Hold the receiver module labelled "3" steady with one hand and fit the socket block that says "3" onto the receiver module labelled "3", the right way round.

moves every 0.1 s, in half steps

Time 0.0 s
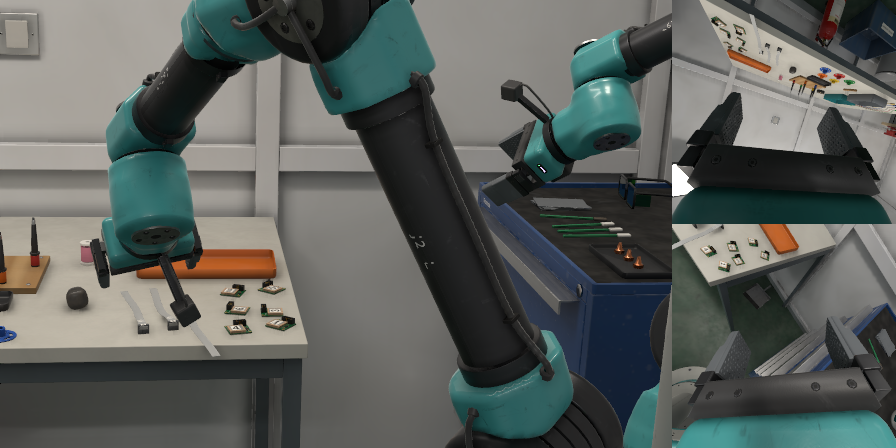C516 R568585644439554558532450580094 L449600562482559579407515467094

R500500500500500500460 L500500500500500500466
R488508503497498501460 L496506514500506500500
R470520509494494499462 L491514535500514500500
R447536517489488500500 L487524560498522499500
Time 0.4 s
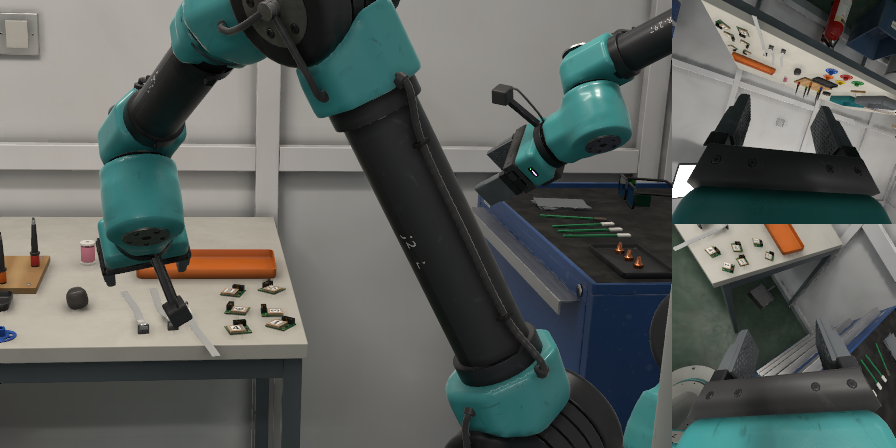C516 R563588645437556554530453583067 L447602567487559579405515474071

R431546523486486503500 L486530579499530497500
R422554525483484504500 L482536592499534497500
R422554525483484504500 L482536592500536500500
R420554524483484504500 L484536593502536501500
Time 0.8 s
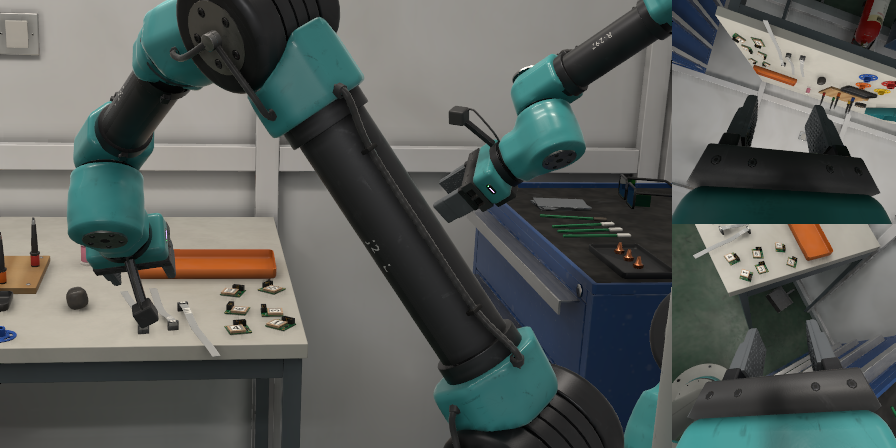C516 R546600651430560539520464591052 L444609587509560579401516499060

R418554524485484504500 L484538593502536501500
R421554523485486504500 L485538591502534501500
R424554524485486504500 L485538591502534501500
R423552523485486504500 L485540591503534503500
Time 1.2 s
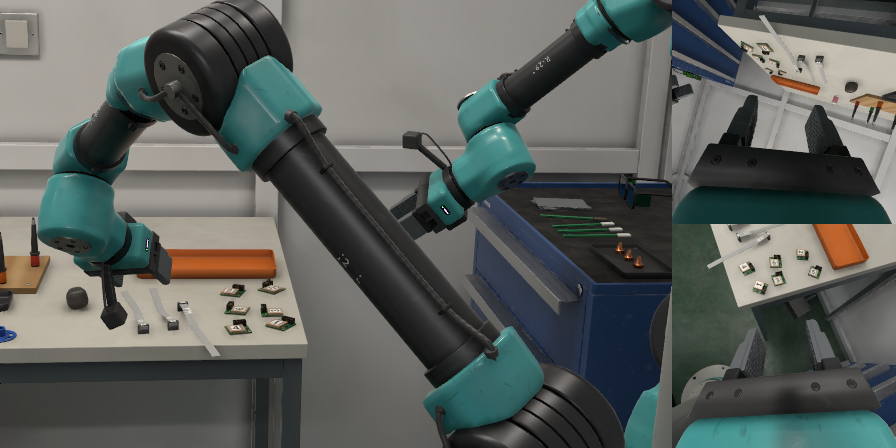C516 R528612656425562524510476596052 L440618607529560575405515526060

R421554523485486504500 L485540591505532504500
R421554521487486505500 L484540589505530504500
R421556523487488505500 L485542591504532506500
R423554522487488505500 L488542589505532509500
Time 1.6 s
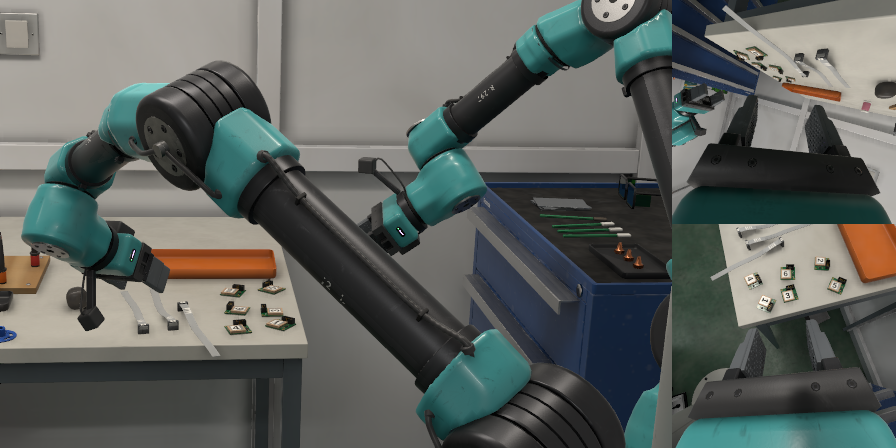C516 R511625661421561509501486599052 L437627627545559567413510549060

R424554520486488507500 L489544587505530509500
R424554520488488508500 L491542581505526509500
R425554522489488506500 L493538571504522511500
R429552519491488507500 L496530555505518509500
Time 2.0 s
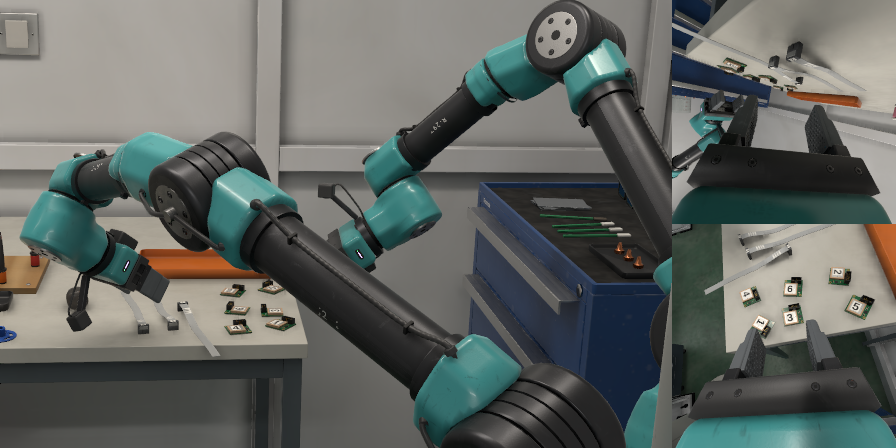C516 R494637665418557496492496600052 L435636644553561559424503565060

R439544515491490505500 L498520534504512506500
R453532513494494504500 L498510519503506503500
R468520508497496503500 L501504509
R485512504
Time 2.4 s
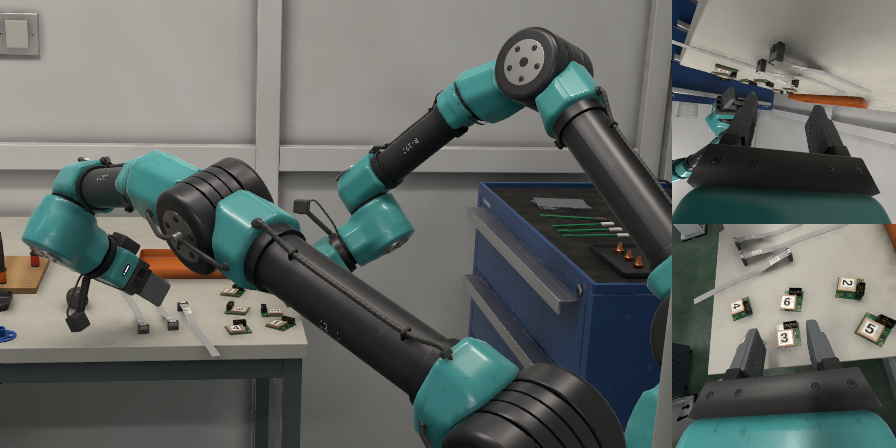C516 R485643667417555489487500599052 L435638647554561558427500568060

R495504502499500502500
R499500502
hold
hold
L500500500499502502471
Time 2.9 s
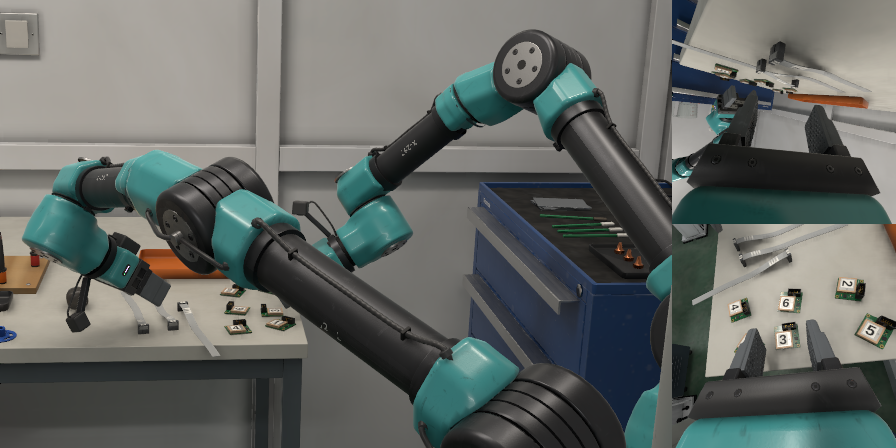C516 R485644668417554489487500599052 L435638647554561558427500568060

R498502499 L504500502501506507500
R496506500500502500500 L507500503503512512500
R496512500 L508498501505518519500
R496514500500502500500 L510498502504522526500
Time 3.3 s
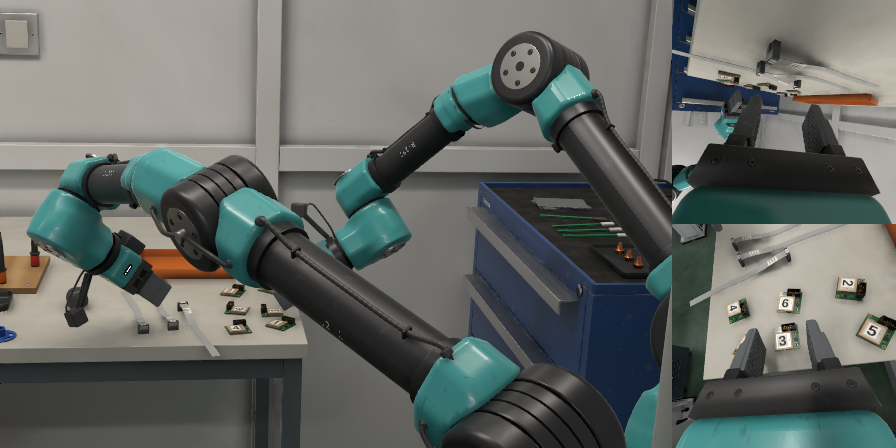C516 R484645668417554490488500599052 L436638648553565554434492574048

R497516501 L509498504504524526500
R497514501500502500500 L509498504504524526500
R500510500 L507500503504524526500
R500506500 L507498503504526526500
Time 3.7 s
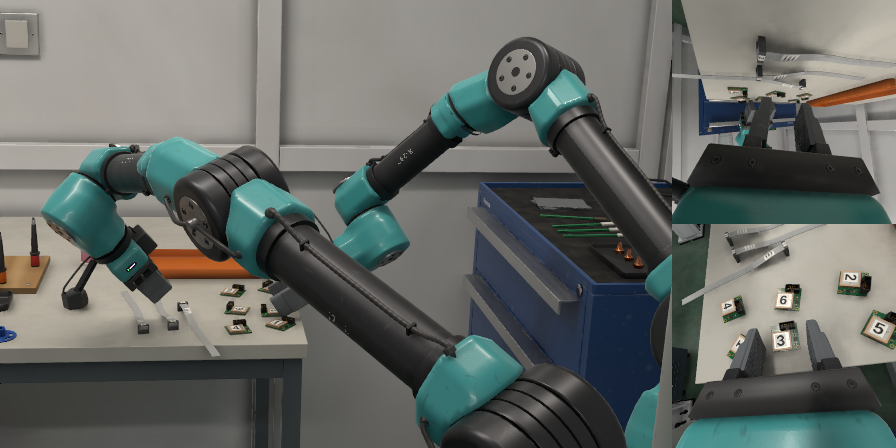C516 R483648668417554491489500599052 L438637648548574547451478584031

R500504500 L507500505504526526500
R500500500500500500474 L507500505504526526500
L505502504504526526500
L505500504502528525500
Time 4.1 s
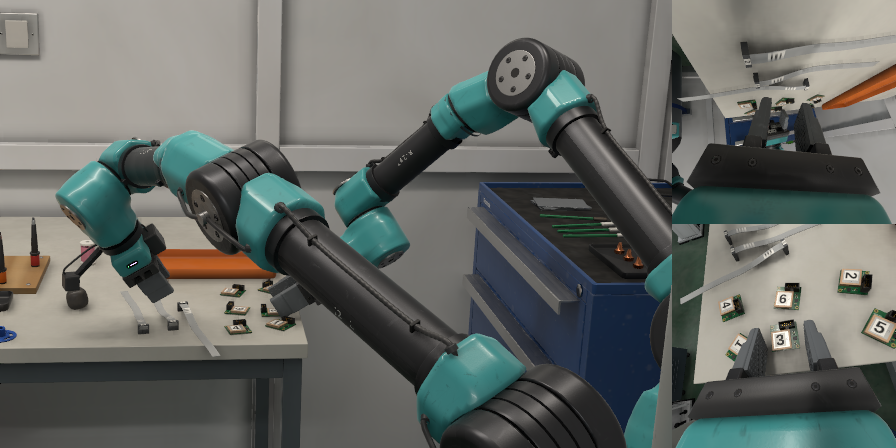C516 R483648668417554491489500599042 L439637649542581541475467591031

L505500504502528525500
L504504506503528523500
L504502506503526523500
L506504507502528525500
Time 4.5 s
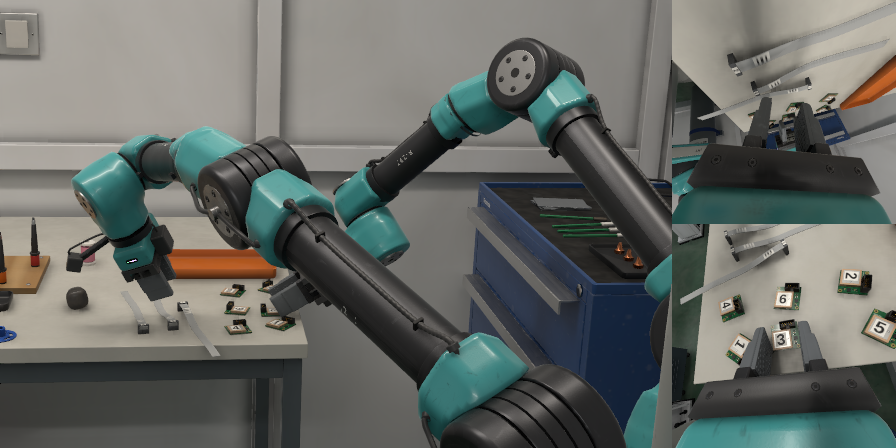C516 R483648668417554491489500599035 L440638650534587534500463593031

L505502509501530524500
L502506510501528522500
L504504511501528522500
L505504509501530522500
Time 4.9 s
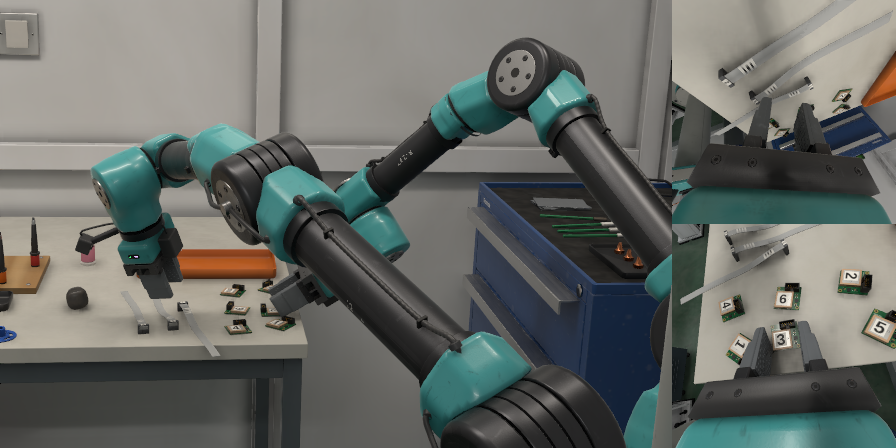C516 R483648668417554491489500599035 L441638652525592529527465590031

L504506511499530522500
L504506511499530522500
L505506513499530522500
L503506512499528522500
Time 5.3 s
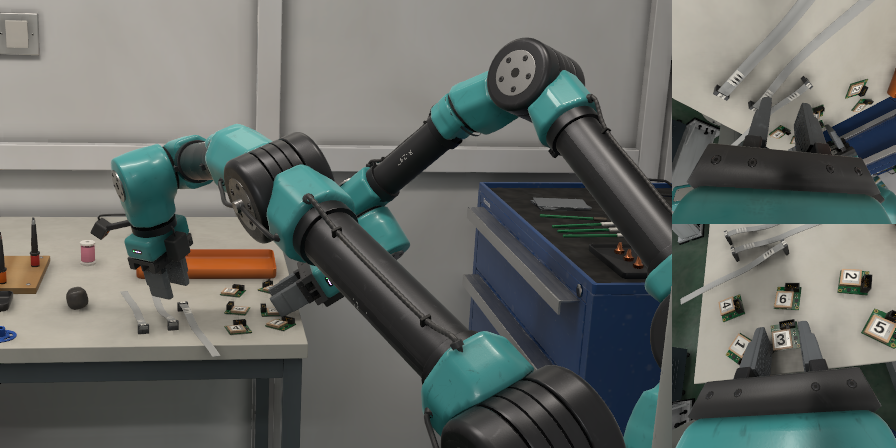C516 R483648668417554491489500599035 L442639655516596524552472580031

L505508513499530522500
L507508514498530521500
L508510517498530519500
L508510517498532519500
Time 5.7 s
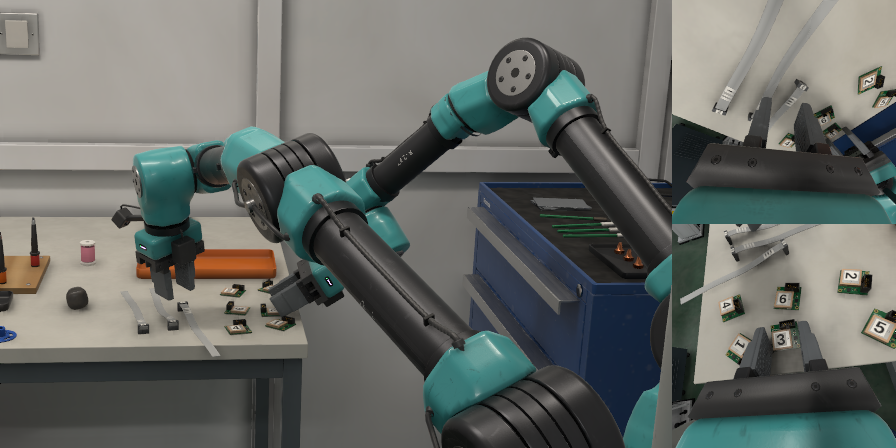C516 R483648668417554491489500599035 L443641658506598520573482566031

L508510517498532521500
L509512519498530521500
L510514517497526516500
L509514515496522514500
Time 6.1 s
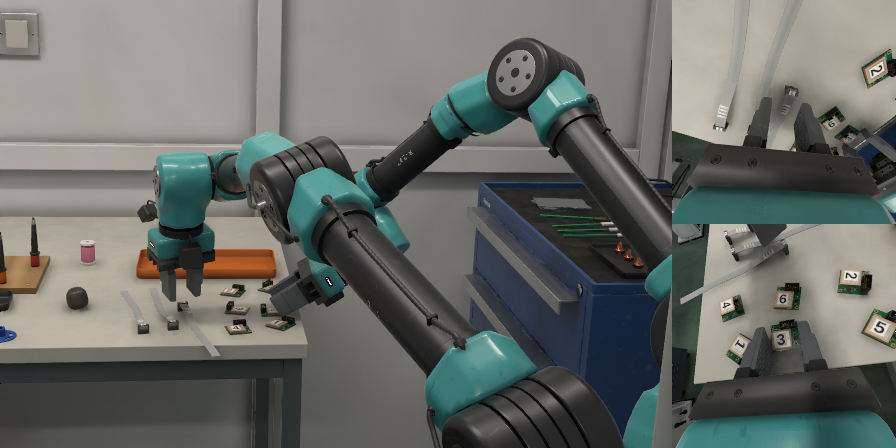C516 R483648668417554491489500599035 L445644662496598518587495548031

L506512511498516510500
L504510506499510506500
L501506503
hold
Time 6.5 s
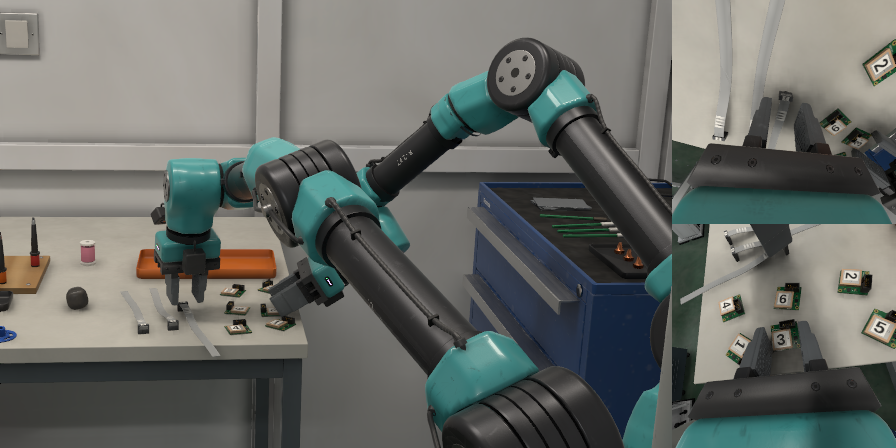C516 R483648668417554491489500599035 L446646663492598517591500540031

L500500500500502500500
hold
hold
L500506500500498500494
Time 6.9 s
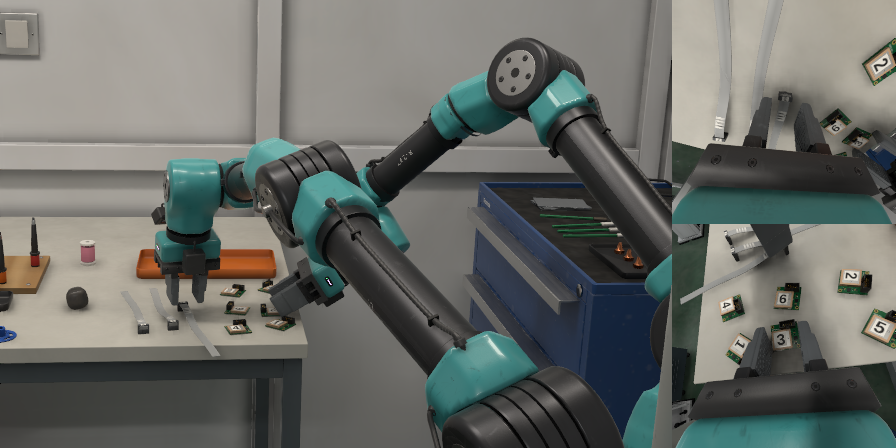C516 R483648668417554491489500599035 L446646663493598517592500540031

L501510498
L501514498
L500512500
L500514500
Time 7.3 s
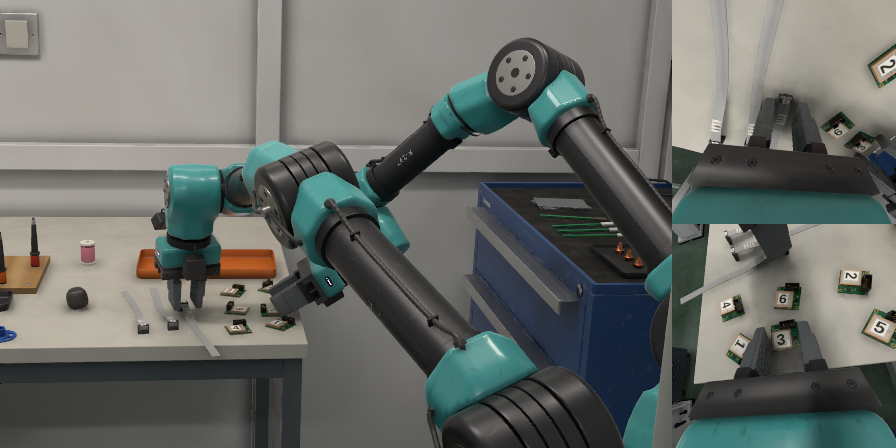C516 R483648668417554491489500599035 L446649663492598517591500540025

L501512498
L501508498
L500504500
hold
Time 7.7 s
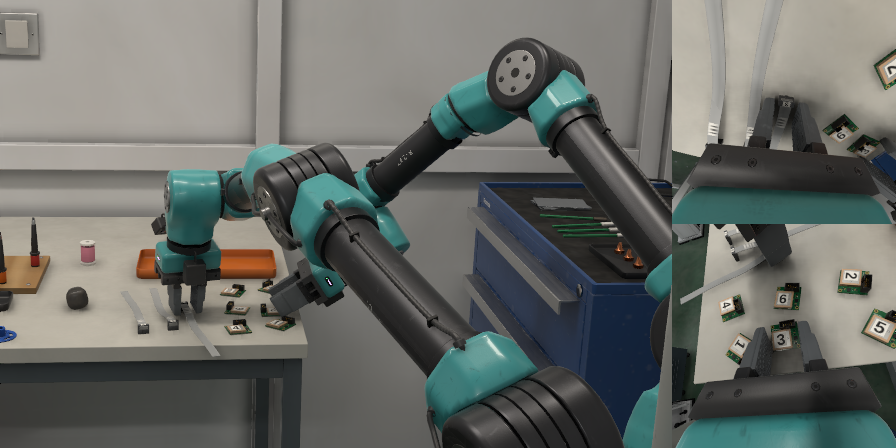C516 R483648668417554491489500599035 L447651663492598517591500540025

L500502500500500500482
hold
hold
hold
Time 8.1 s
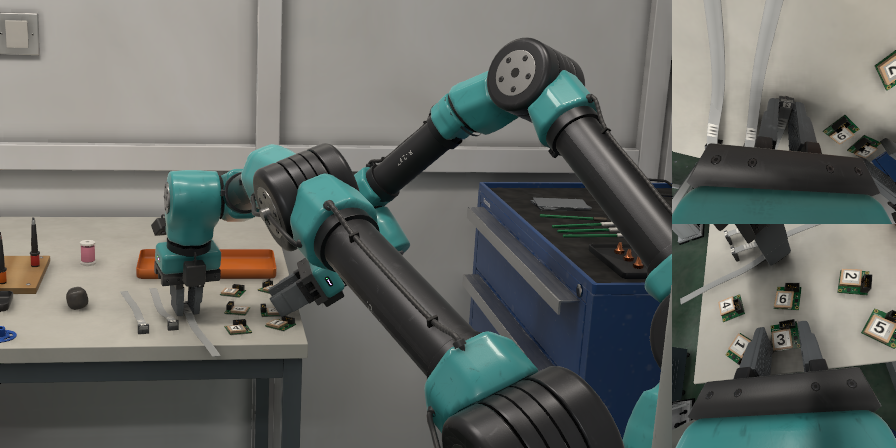C516 R483648668417554491489500599035 L446651663492598517591500540016

hold
hold
L499474502504502502500
L499446502506502502500
L499418502507502503500
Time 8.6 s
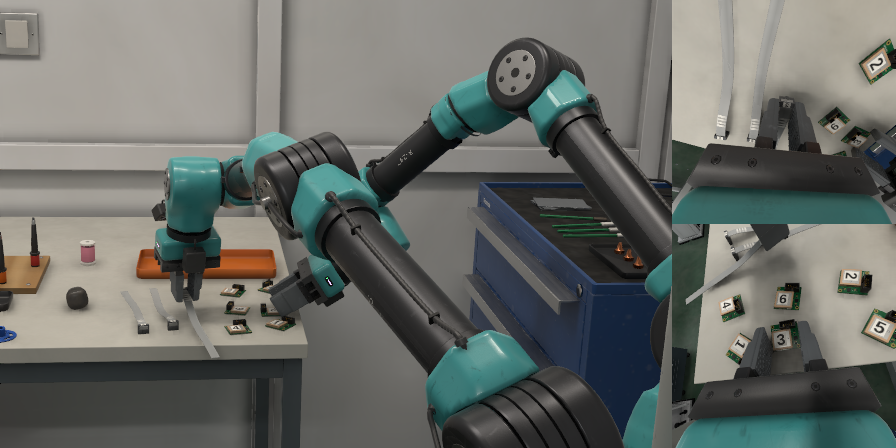C516 R483648668417554491489500599035 L446643663491598520592500539016

L502404501507506505500
L504396500506518507500
L507400499505530509500
L510412498503536508500
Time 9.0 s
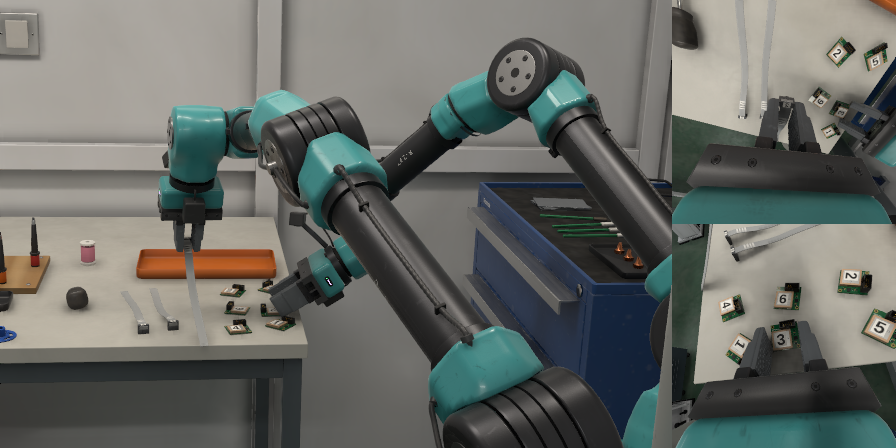C516 R483648668417554491489500599035 L448621663490596526597504524016

L513424495501536507500
L514446493498536506500
L516460494496538505500
L518478494494538504500
